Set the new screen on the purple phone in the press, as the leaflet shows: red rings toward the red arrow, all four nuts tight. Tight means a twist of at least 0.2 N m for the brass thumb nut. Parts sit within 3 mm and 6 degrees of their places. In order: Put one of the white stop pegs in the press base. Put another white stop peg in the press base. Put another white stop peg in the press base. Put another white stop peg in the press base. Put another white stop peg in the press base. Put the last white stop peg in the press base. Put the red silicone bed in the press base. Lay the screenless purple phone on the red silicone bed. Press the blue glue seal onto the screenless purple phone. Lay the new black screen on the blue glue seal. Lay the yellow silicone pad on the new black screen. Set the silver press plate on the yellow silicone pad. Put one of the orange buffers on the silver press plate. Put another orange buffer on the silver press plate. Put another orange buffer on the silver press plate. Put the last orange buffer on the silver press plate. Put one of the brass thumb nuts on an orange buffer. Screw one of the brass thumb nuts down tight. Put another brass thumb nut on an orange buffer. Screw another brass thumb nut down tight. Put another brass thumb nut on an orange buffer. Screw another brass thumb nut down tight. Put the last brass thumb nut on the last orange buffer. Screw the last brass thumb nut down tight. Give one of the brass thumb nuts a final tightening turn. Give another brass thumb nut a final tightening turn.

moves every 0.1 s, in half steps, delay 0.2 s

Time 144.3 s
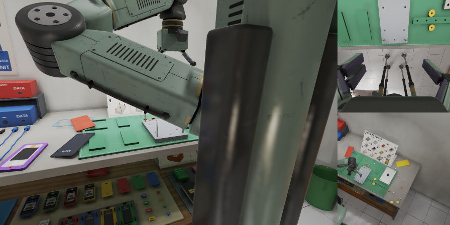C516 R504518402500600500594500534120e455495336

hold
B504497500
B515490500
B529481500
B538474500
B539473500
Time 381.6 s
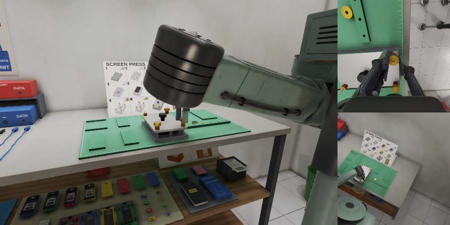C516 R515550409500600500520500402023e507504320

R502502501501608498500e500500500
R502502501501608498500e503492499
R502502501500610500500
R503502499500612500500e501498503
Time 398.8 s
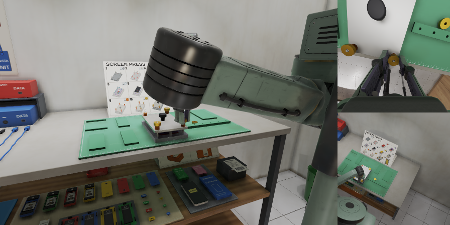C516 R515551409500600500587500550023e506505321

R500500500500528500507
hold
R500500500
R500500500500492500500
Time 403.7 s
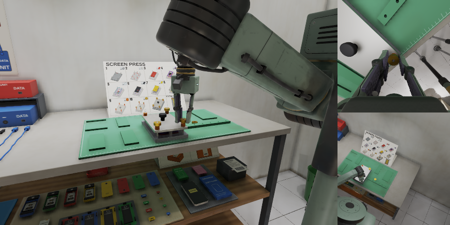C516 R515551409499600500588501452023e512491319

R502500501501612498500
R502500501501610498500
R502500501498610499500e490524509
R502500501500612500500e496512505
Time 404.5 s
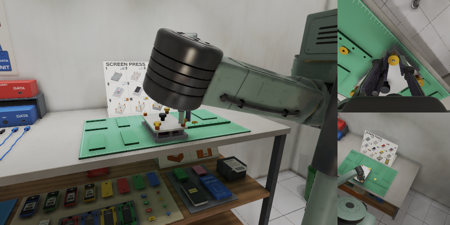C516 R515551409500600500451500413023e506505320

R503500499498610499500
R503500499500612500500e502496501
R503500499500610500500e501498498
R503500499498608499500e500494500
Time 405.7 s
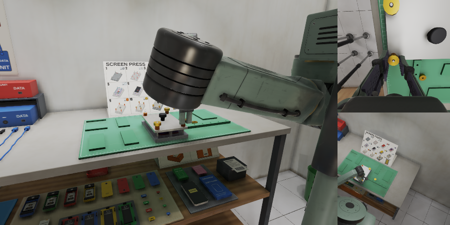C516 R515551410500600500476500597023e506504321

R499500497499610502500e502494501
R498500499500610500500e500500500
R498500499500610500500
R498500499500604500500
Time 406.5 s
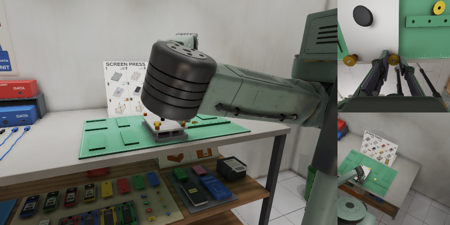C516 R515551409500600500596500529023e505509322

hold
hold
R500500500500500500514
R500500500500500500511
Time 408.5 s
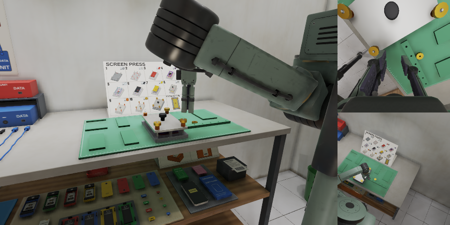C516 R520545423500600499506501600034e507491333

R514518536502392501500e491504537
R515520536502392501500e489510537
R514520536502390501500e496498537
R514518536500392500500e493508538
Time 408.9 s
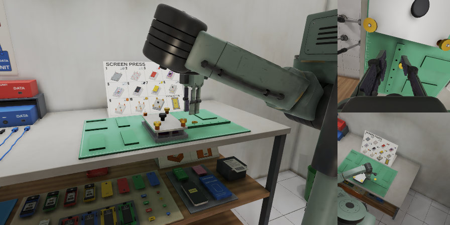C516 R523549430500600499435500576034e504493341

R514518536500392500500e496502537
R515520538502392501500e492516540
R514518536502394501500e496508537
R514518534500398500500e500498537
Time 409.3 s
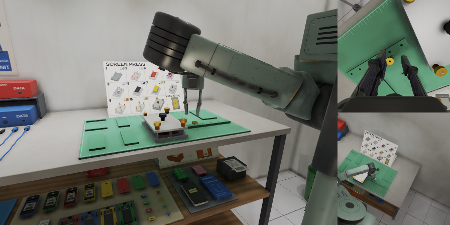C516 R526553438500600499400500508034e503494350

R510514528500416500500e498506532
R507510520502440501500e495518522
R504504510502468501500
R503502503500488500500
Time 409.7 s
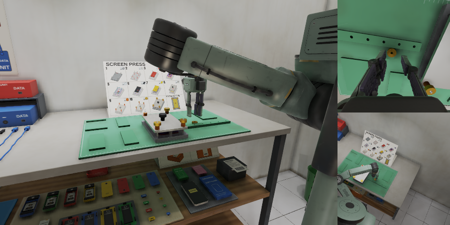C516 R529556444500600499416500446034e502495358

hold
R500500500
R498502499
R498518499
R500536500
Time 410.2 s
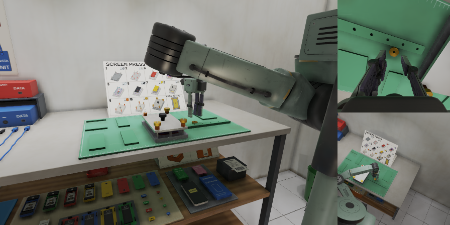C516 R529557445500600500422500438034e502496359

R500542500
R500536500
R500520500
hold
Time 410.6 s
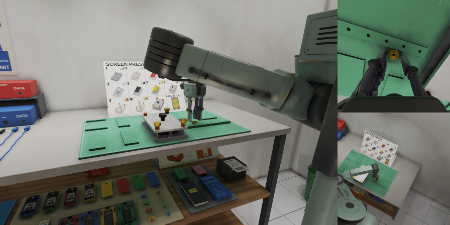C516 R529562445500600500422500438034e501499359

hold
R500500500500500500482
hold
hold
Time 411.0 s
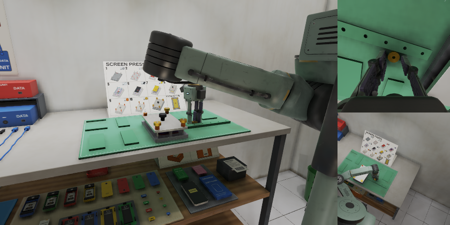C516 R529565445500600500422500438034e501500359

hold
hold
hold
hold
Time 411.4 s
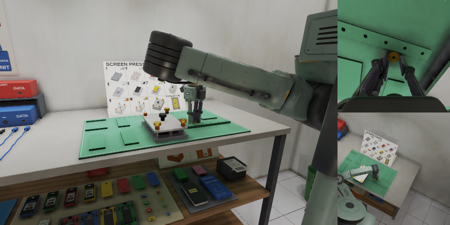C516 R529565445500600500422500438024e501500359

R500500500500500500490
hold
hold
hold
hold
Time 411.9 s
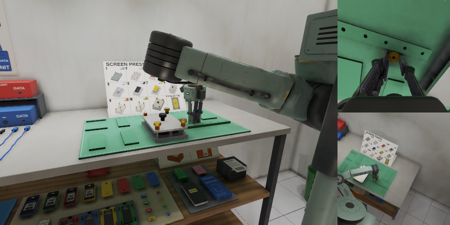C516 R529565445500600500422500438024e501500359

R498480499
R494458500500494500500
R469442496502464501500
R444436490500428500500
R425434487500406500500e505484472
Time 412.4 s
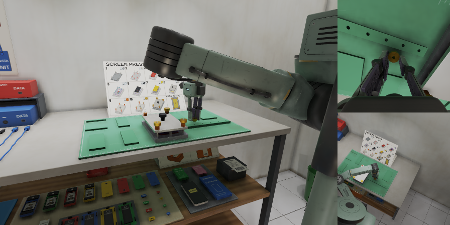C516 R528559445500600500424500434024e501498359

R420440489500398500500e503492477
R416452488500394500500e508480480
R416462488500396500500e506484485
R415472487499394502500e500500489
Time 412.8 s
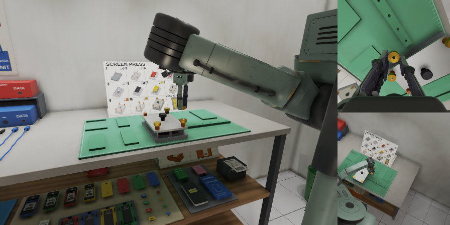C516 R513547443501600501482501402024e503494353

R415482487500394500500
R416486488500394500500
R416484488499394502500
R416484488499394502500
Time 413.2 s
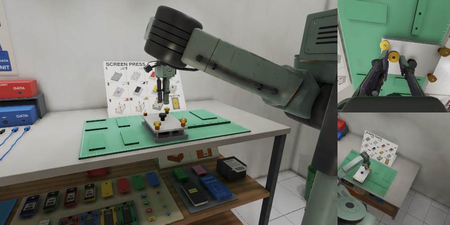C516 R495541440501600501555500416024e504491351

R422486490499400502500
R447502492499432502500
R474518496499466502500
R490520498500488500500
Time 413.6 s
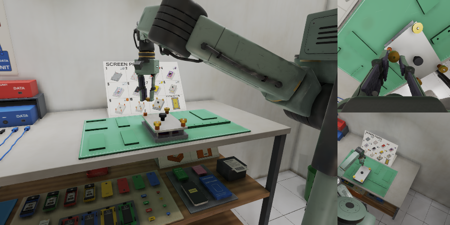C516 R478538438500600500597500474024e506486352

hold
hold
hold
R502516501
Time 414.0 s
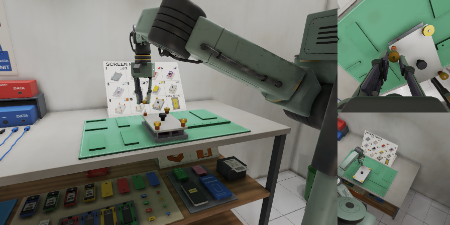C516 R476541437500600500599500483024e505487352

R502532501
R502536501
R500528500
R500522500
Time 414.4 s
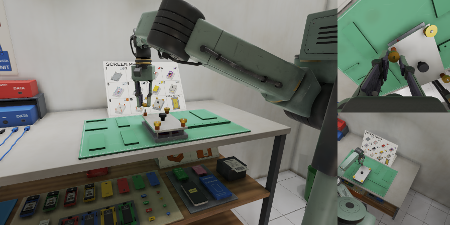C516 R477545437500600500599500483024e505488352

R500520500
R500512500
hold
hold
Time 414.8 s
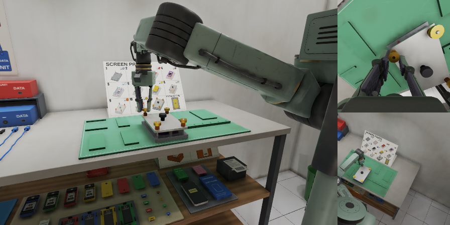C516 R477550438500600500598500483023e504490351

R501500498500500500514
R501500498500500500507
hold
hold
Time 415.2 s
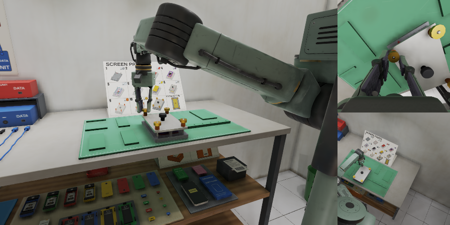C516 R477550437500600500598500483026e504491351

R501500503
R503500510
R503500514
R502500512
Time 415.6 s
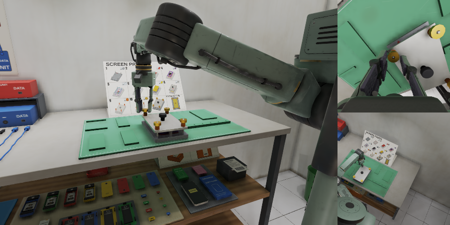C516 R477550438500600500598500483031e504491351

hold
hold
R500500500500500500481
hold
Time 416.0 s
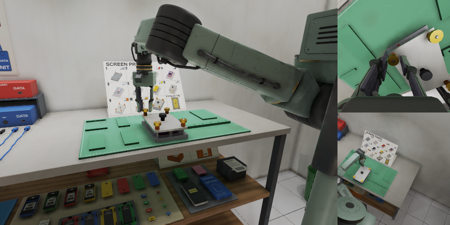C516 R477550439500600500598500483031e504491353

hold
R501500498500500500500
hold
hold
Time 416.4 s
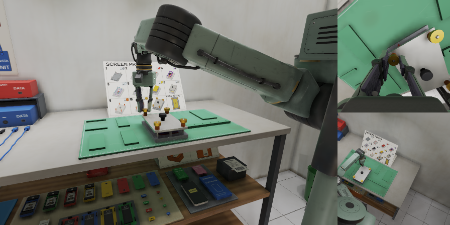C516 R477550440500600500598500483024e504491353

hold
hold
R501500498500542500500e494516498
R501500498500586500500
R501500498500606500500
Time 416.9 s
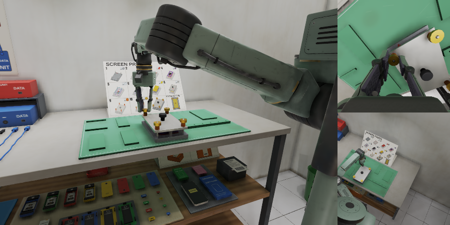C516 R477550440500600500599500483023e504491353

R501500498500608500500
R501500498500608500500
R500500500500610500500
R500500500500608500500
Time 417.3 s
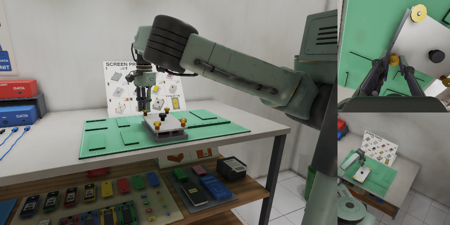C516 R477550440500600500566500425023e502495353

R500500500500610500500
R500500500500608500500
R500500500500608500500
R500500500500608500500
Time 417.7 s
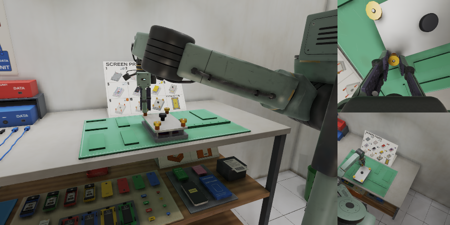C516 R477550439500600500493500400023e501499353

R500500500501608498500
R500500500501608498500
R502500501500608500500
R502500501500608500500
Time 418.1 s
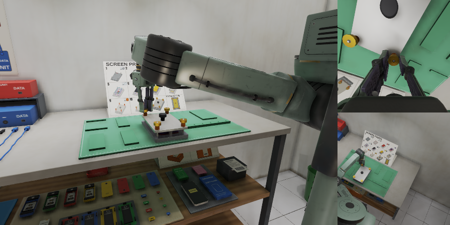C516 R477550439500600500425500434023e500503353

R502500501500608500500
R502500501500608500500
R502500501500608500500e500496500
R502500501500608500500
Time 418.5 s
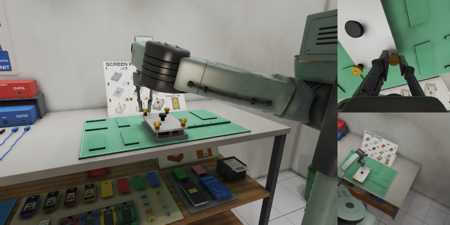C516 R477550439500600500400500506023e499506353

R502500501500608500500
R502500501498610499500
R502500501498610499500
R502500501500610500500e500500500
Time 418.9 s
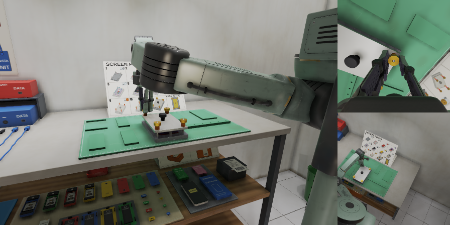C516 R477550439500600500432500574023e499506353

R503500499500610500500e503482497
R503500499498606499500
R503500499498608499500
R503500499500608500500
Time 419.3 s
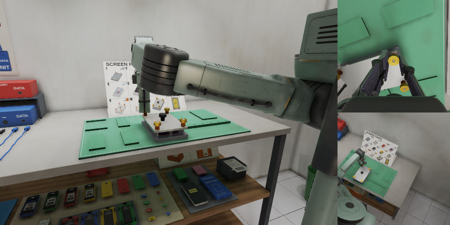C516 R477551439500600500505500600023e499506353

R503500499500606500500
R503500499498580499500
R503500499498554499514
R503500499500530500508
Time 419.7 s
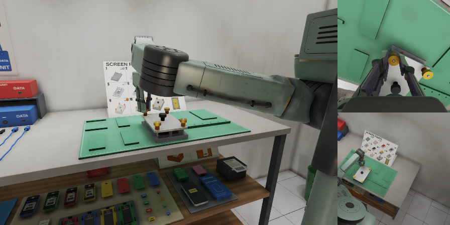C516 R477551440500600500573500568023e499507353

hold
hold
R500500500498492499500
R500500500498456499500
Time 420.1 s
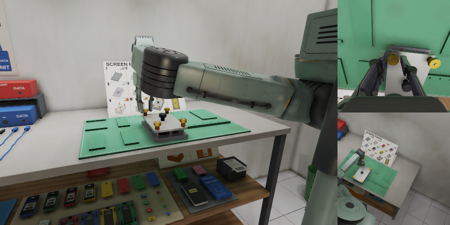C516 R477550439500600500588500547031e499508353

R499500502500416500500
R498500499500394500500
R498500499500390500500
R500500500500390500500
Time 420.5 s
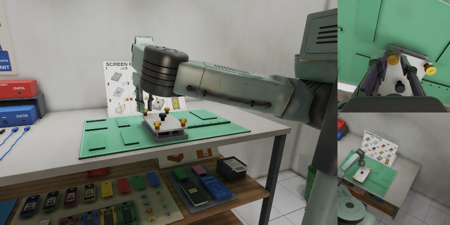C516 R477551440500600500570500571031e499507354

R500500500500392500500
R500500500500390500500
R500500500500388500500
R500500500500392500500
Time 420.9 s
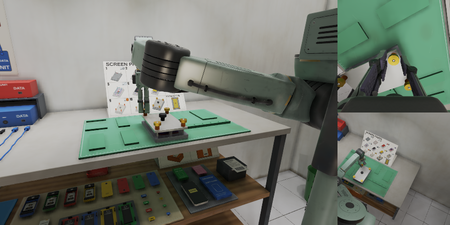C516 R477551439500600500499500600031e499505353

R500500500500390500500
R500498500500388500500
R500498500500392500500
R500500500500390500500
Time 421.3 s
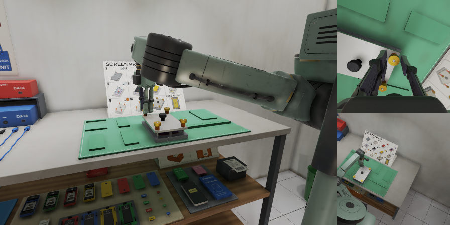C516 R477551439500600500427500569031e500501353

R500500500500390500500
R500500500500392500500
R500500500500390500500e511470500
R500500500500388500500
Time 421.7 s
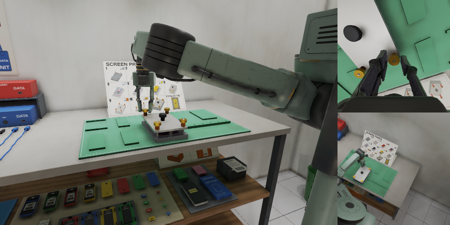C516 R477551440500600500400500496031e501497353

R500500500500390500500e502498496
R500500500500392500500
R500500500500390500500
R500498500500390500500e500498500
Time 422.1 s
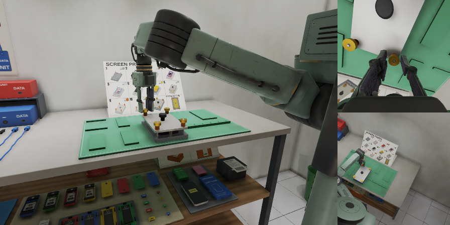C516 R477550440500600500433500426031e503493353

R500498500500392500500e496510498
R499502497500388500500
R500502500500390500500e498506499
R500500500500390500500e497508501
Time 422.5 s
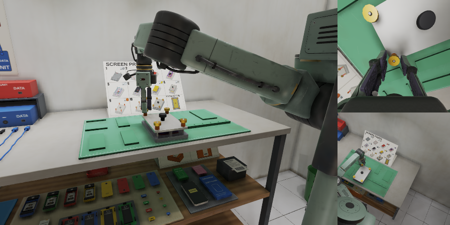C516 R477550440500600501505501400031e503493353

R500500500500390500500
R500500500500390500500
R502498501500396500500
R500500500500416500500
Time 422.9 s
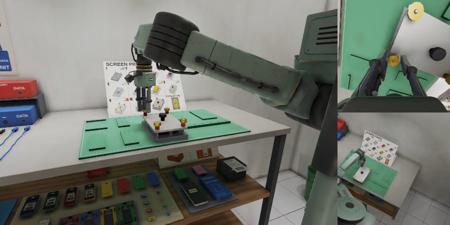C516 R477551439500600500576501434031e503493353

R500500500500444500500
R500500500500470500500
R500500500
hold
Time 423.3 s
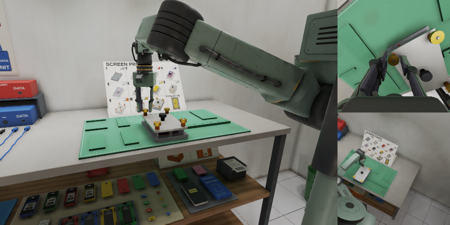C516 R477551439499600500599501489031e505489353

R500500500500500500481
hold
hold
hold
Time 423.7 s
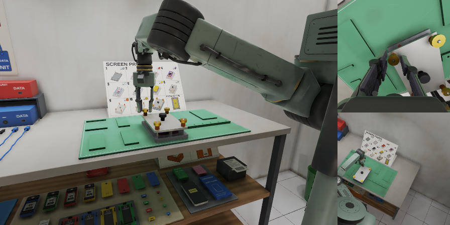C516 R477551439499600500600501493031e505488353

hold
hold
hold
hold
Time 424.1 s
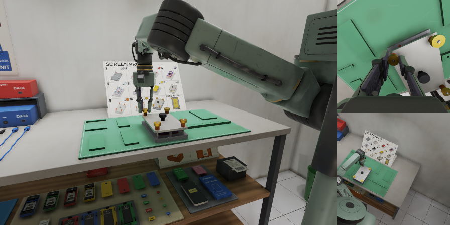C516 R477551439499600500600501493024e505488353

R500500500500546500500
R500500500500590500500
R500500500500608500500
R500500500500610500500
